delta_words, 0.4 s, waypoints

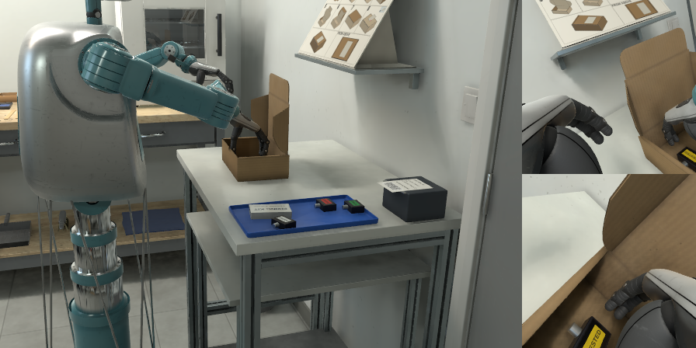R -35 483 1735, 0 100 0, 97 0 26, 75, tips 15 1 124, 21 92 125, 4 92 125. L -149 329 1887, 27 88 -40, -96 26 -8, 80, tips 15 1 124, 21 -94 125, 4 -94 126. Base. Camera 1442, 0 30 95, 100 -1 0

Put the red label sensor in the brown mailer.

R left 6 up 61 near 37 tipnear 3 ccw 4 tipright 1 open 1t500500500i500500500m500500500 L right 0 open 1t500500500i500499500m500500500 B500500500
